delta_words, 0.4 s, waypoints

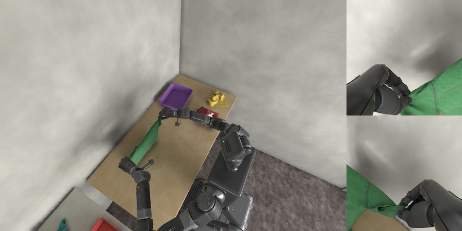R -96 1139 829, -47 87 15, -83 -49 27, 0, tips 15 43 124, 21 56 126, 3 44 124, -13 47 121, -28 49 109. L -305 1121 458, -38 87 32, 67 49 -56, 0, tips 15 -39 125, 20 -52 126, 6 -50 127, -12 -47 121, -28 -49 109. Base. Camera 1383, 0 80 60, 100 0 0

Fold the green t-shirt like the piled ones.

R right 40 down 37 near 23 tipright 2t504532482i498478490m502493496r500500500l500500500 L right 42 down 40 near 25 tipnear 1 tipright 1t503466483i499518491m499511494r500500500l500499500 B500500500
